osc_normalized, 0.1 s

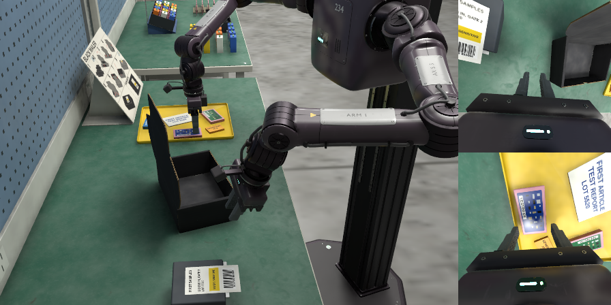R 420 -371 40, 0 1 -100, -23 -97 -1, 67. L 505 250 141, 23 -34 -91, -8 -94 33, 22. Base. Camera 792 1043 806, -28 -81 -52, -94 34 -1

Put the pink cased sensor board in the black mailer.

[0.002, -0.006, -0.025, 0.000, 0.000, 0.000, -0.23, 0.000, 0.000, 0.000, 0.000, 0.000, 0.000, 0.60, 0.000, 0.000, 0.000]
